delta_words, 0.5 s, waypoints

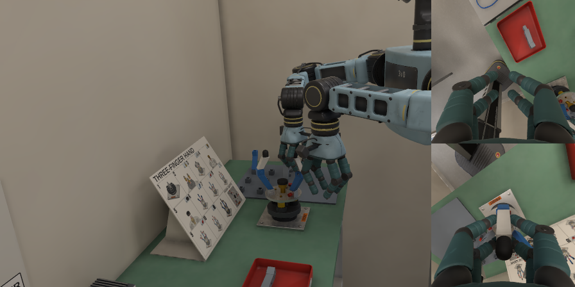R 212 459 1183, -2 100 1, -78 -1 -63, 16, tips 19 -15 131, 19 17 131, -19 7 128, -19 -5 128. L 217 384 820, 0 100 0, -62 0 78, 17, tips 19 17 131, 19 -16 131, -19 -16 131, -19 16 131. Base. Camera 674, -3 29 96, 100 10 0

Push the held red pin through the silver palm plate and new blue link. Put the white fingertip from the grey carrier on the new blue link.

R down 1 tipaway 0 open 15t500492500i500507500m500514502r500484503 L right 0 close 1t500500500i500500499m500499500r500500500 B500500500
